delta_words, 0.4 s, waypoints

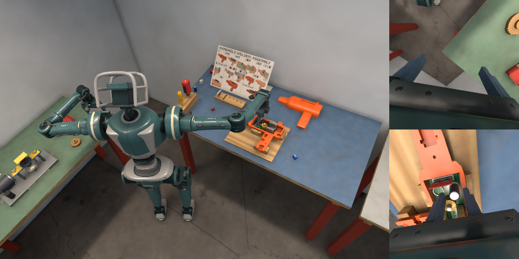R 252 1381 1086, 0 100 -1, 56 1 83, 36. L -824 1317 1186, 0 100 1, -100 0 7, 110. Base. Camera 1471, -10 80 60, 99 12 0

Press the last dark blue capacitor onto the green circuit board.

R left 49 up 28 away 43 ccw 7 open 13 L near 1 tipnear 1 B500500500
